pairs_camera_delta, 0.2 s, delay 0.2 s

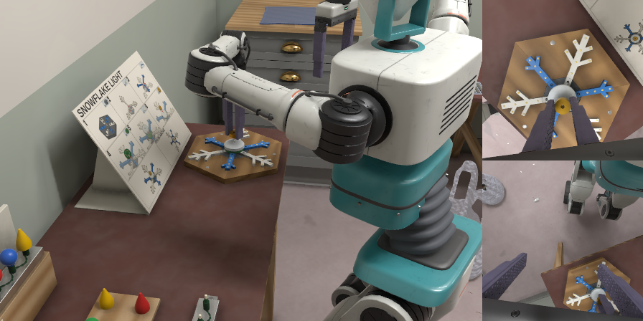R 239 -252 1326, 0 86 51, -63 39 -67, 128. L -20 -79 1414, 0 86 51, -76 -33 56, 27. Base. Camera 1529, 0 -86 -51

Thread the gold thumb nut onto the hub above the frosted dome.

R: position x=+0 y=+0 z=+0 | L: position x=-1 y=+4 z=+2 rotation rx=-0.1 ry=+0.0 rz=+0.0 grip=-26 | base forward=+0 left=+0 turn_left=+0.0
